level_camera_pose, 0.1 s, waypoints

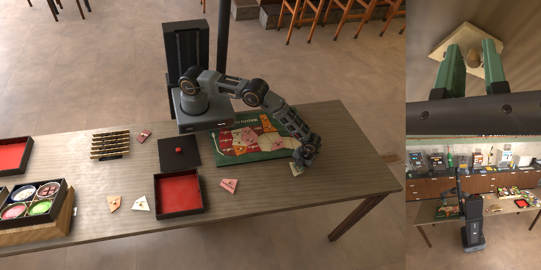R 479 1130 733, 0 100 0, 75 1 -67, 22. Base. Camera 1148, 0 77 64, 100 0 0
R620782433500600500575501433022 B500500500

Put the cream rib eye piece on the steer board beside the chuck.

R620784434500600500575500434000
